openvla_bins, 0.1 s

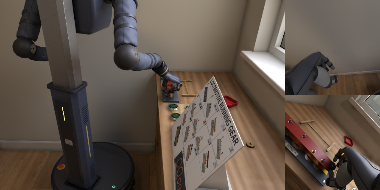R 157 -15 1279, 0 88 48, 98 -10 19, 18, tips 17 24 106, 17 70 108, 7 43 74, -10 40 65, -21 39 59. L -523 -110 1562, -1 88 48, 38 45 -81, 10, tips 15 -29 124, 15 -64 126, 6 -44 74, -10 -40 66, -22 -39 59. Base. Camera 1418, 1 -87 -49

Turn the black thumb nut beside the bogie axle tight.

129 128 128 128 128 128 48 128 128 128 128 128 128 128 128 128 128 128 128 128 128 128 128 128 128 128 128 128 27 128 128 128 128 128 128 128 128 128 128 128 128 128 128 128 128 128 128
